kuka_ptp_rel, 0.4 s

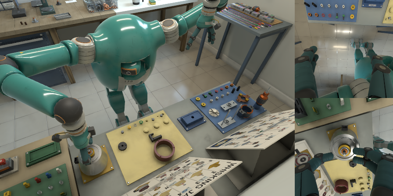R joints 117 92 -87 106 -76 85 49, 487 -348 112, 0 -1 -100, -98 19 0, 43, tips 0 -33 132, 12 27 130, -12 27 130. L joints 110 116 -38 134 -42 109 -31, 259 314 274, 0 0 -100, 0 -100 0, 126, tips 0 75 145, 12 -74 147, -12 -74 147. Torso joints 387. Base. Camera 849 -295 709, -61 32 -72, 46 89 1

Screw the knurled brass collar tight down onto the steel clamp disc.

R: GRIP(38.8)
R: SET_thumb({thumb_x 0.0, thumb_y 1.8, thumb_z 0.5})
